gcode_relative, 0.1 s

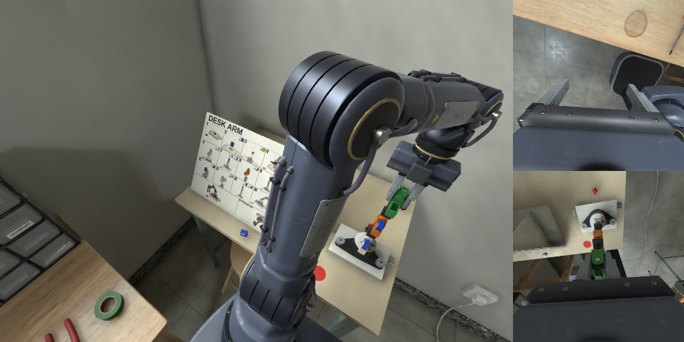R -78 -500 282, 2 20 -98, -100 6 -1, 23. L 189 470 235, 0 0 -100, 17 -99 0, 110. Base. Camera 13 -66 714, 38 -56 -74, -83 -56 0

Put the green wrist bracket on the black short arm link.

T1 G91 G1 X0.0 Y0.0 Z0.0 A0.0 B0.1 C0.0 S38.1
